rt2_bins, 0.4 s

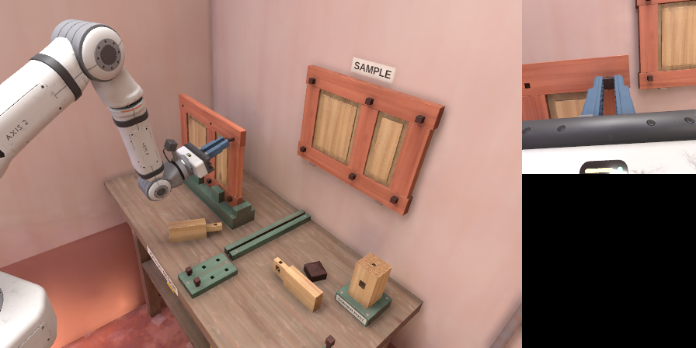R 704 -188 1069, 80 -52 29, -54 -84 0, 13. Base. Camera -95 -546 1503, 82 24 -52, 31 -95 5

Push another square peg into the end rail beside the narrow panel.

0 131 124 128 128 128 128 255 128 128 128
